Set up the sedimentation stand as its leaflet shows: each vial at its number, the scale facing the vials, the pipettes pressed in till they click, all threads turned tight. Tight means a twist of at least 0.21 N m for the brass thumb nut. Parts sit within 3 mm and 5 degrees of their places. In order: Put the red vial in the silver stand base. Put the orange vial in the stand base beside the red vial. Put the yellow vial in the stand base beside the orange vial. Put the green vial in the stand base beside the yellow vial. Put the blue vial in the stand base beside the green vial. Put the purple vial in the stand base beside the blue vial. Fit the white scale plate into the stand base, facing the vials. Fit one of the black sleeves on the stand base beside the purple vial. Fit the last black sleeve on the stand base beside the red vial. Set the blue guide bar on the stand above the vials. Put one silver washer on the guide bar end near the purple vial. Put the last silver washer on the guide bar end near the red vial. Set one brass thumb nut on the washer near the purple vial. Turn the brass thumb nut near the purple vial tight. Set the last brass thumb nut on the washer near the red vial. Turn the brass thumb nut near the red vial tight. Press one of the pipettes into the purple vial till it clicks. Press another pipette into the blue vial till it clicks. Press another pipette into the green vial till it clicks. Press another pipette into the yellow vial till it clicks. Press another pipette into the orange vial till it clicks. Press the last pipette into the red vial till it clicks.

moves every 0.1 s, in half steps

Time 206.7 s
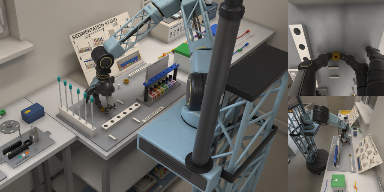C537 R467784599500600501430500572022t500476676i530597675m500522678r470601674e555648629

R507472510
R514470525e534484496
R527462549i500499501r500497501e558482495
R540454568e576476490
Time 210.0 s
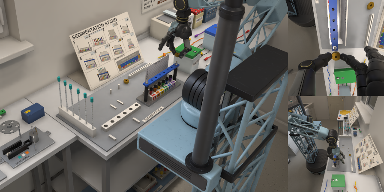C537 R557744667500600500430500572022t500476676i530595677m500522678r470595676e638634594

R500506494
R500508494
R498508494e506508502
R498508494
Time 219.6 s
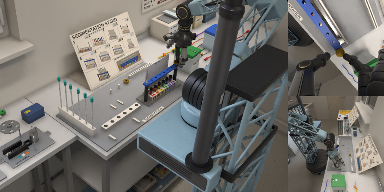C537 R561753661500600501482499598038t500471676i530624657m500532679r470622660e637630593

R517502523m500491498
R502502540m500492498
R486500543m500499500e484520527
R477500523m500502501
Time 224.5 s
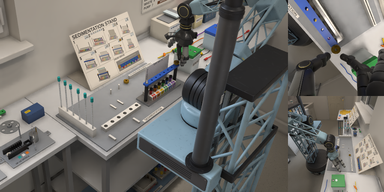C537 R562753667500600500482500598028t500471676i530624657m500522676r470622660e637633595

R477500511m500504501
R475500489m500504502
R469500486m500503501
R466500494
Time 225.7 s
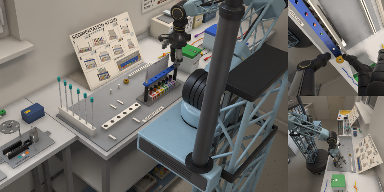C537 R554753660500600501481499598035t500472676i530624657m500531679r470622660e634630595

R527502510m500495499
R530502504m500494499
R530502496m500493499
R528502496m500492499
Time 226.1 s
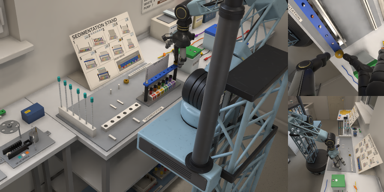C537 R559753662500600501481499598038t500471676i530624657m500532679r470622660e636630593

R521502513m500490499e510510499
R512500531m500490498e503518512
R494500542e489520525
R482500535m500501500e481514525
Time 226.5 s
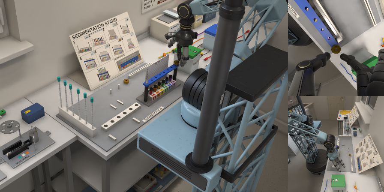C537 R562753667500600500482500598028t500471676i530624657m500523677r470622660e637633595

R477500511m500504501e483504517
R477500491e490496507
R469500486t500503500
R466502494
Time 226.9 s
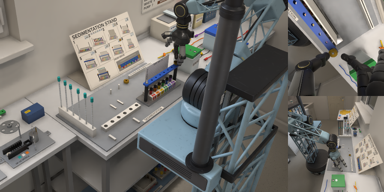C537 R558753667500600500481500598034t500468676i530624657m500526678r470622660e634633597

R466502504t500504499m500501500
R472502506t500505499
R479500487t500506499
R486500473t500507498e502492492
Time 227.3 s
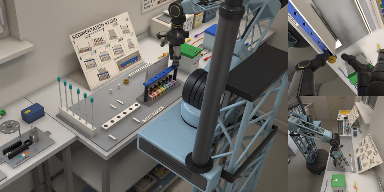C537 R552754666500600500481500598034t500469676i530624657m500527678r470622660e630632599

R495498476t500505499
Rt500501500
Rt500498501
hold
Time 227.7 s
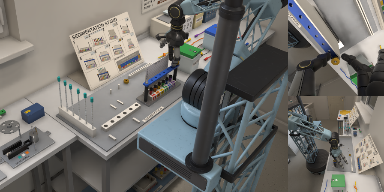C537 R551753663500600500482500598031t500472676i530624657m500527678r470622660e631631598

R500500498t500498500
R507500488
R518500473
R525498479
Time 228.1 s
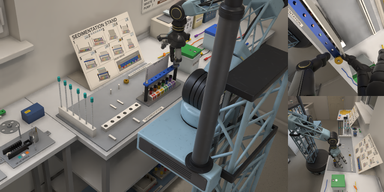C537 R553753660500600501481499598034t500471676i530624657m500529678r470622660e632630596

R524500499e517502489
R527502512m500496499e516510495
R531502510m500494499
R530502498m500493498
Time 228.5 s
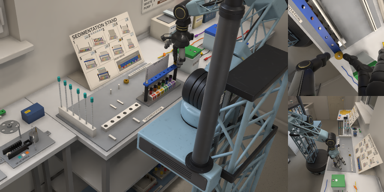C537 R558753662500600501481499598038t500471676i530624657m500532679r470622660e635631594

R527500490m500492498
R524502503m500490498
R517500523m500489498e506514506
R502502540m500490498
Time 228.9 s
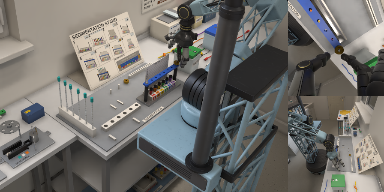C537 R562753664500600500482500598030t500471676i530624657m500524677r470622660e637631593

R486500543m500498500
R477500523m500503501
R476498497m500505501
R473500486e492498504
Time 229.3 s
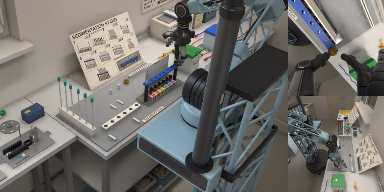C537 R559753667500600500482500598033t500469676i530624657m500526678r470622660e634633597

R467500490t500503500
R468500500
R468500508
R476502497t500505499
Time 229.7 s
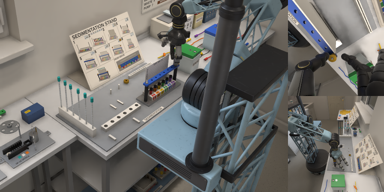C537 R553753667500600500481500598036t500467677i530624657m500527678r470622660e632633599

R483502477t500507499
R500500460t500506499e511486481
R516498457t500502499e522486473
R525500475t500499500e523494477
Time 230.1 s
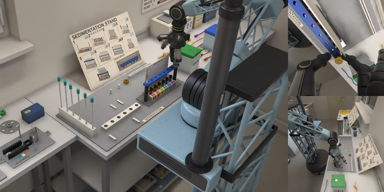C537 R553753660500600501481499598032t500473676i530624657m500529678r470622660e632630596

R524500501t500498500e515502489
R525502513m500496499
R529502510m500494499
R530502498m500493499
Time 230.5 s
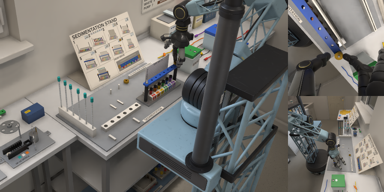C537 R558753662500600501481499598037t500471676i530624657m500532679r470622660e635630595

R529502490m500492499
R526502502m500490498
R517502523e506516506
R502500540m500490497e497522518
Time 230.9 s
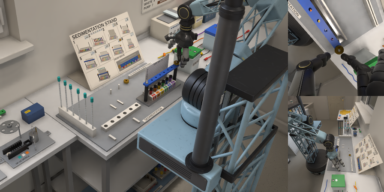C537 R562754664500600500482500598029t500471676i530624657m500524677r470622660e637631593

R486500543m500499499e486520527
R477500523m500503501
R476500497m500504501
R473500488m500503501
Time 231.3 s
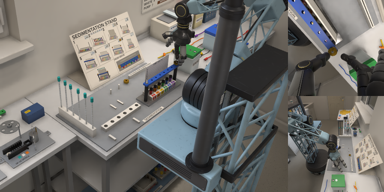C537 R559753667500600500482500598033t500469676i530624657m500526678r470622660e635633597

R467500490
R466502498
R468502508t500504499e485506517
R476502497e492504508
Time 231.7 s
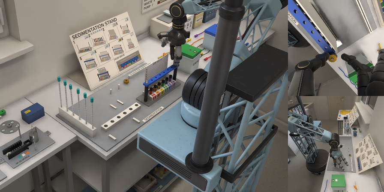C537 R553754667500600500481500598035t500467676i530624657m500526678r470622660e631633599

R483500477t500505499e500494496
R500500460t500505499
R516498457t500502500
R525500477t500499500
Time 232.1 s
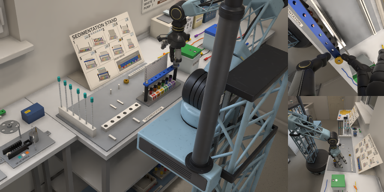C537 R553754660500600501481499598032t500472675i530624657m500528678r470622660e632630596

R524500501
R527500512e516510495
R531502510
R532502498m500495499
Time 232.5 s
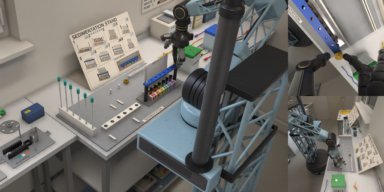C537 R558753662500600501481499598038t500471676i530624657m500532679r470622660e635631595

R529502490m500492498
R522502503m500491498
R517502523m500489498
R495502524498490500500m500489498e497520516
